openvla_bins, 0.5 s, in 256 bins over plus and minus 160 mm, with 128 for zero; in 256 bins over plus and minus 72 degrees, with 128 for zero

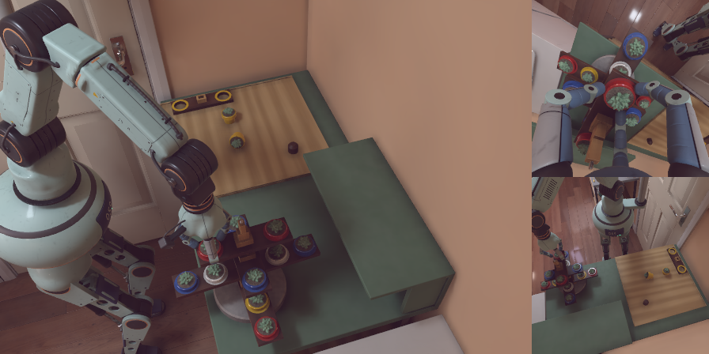R -119 145 1056, 5 65 76, -30 -71 63, 48, tips 0 -33 145, 27 16 145, -27 16 146. Base. Camera 1130, -4 -65 -76

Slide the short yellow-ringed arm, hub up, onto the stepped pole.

125 96 113 129 127 128 73 128 132 129 124 126 129 130 126 129 128 128 128
